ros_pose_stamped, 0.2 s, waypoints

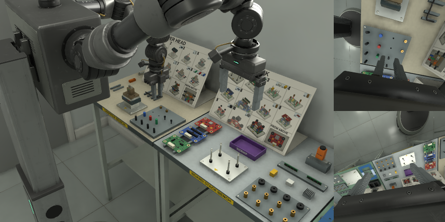R 358 -505 1313, 0 0 -100, 0 100 0, 110. L 483 94 997, -1 0 -100, 99 11 -1, 25. Base. Camera -247 -1032 1774, 48 69 -54, 82 -58 -1
right_pose: {position: {x: 0.3579, y: -0.5047, z: 1.3134}, orientation: {x: 0.000, y: 1.000, z: -0.001, w: 0.000}}
right_gripper: {position: 0.1100}
left_pose: {position: {x: 0.4829, y: 0.0945, z: 0.9973}, orientation: {x: -0.667, y: -0.745, z: 0.001, w: 0.003}}
left_gripper: {position: 0.0249}
base: {forward: 0.0000, left: 0.0000, turn_left: 0.000}

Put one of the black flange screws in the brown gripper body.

right_pose: {position: {x: 0.3585, y: -0.5053, z: 1.3128}, orientation: {x: 0.000, y: 1.000, z: 0.000, w: 0.000}}
left_pose: {position: {x: 0.4909, y: 0.0634, z: 0.9637}, orientation: {x: -0.667, y: -0.745, z: 0.000, w: 0.000}}
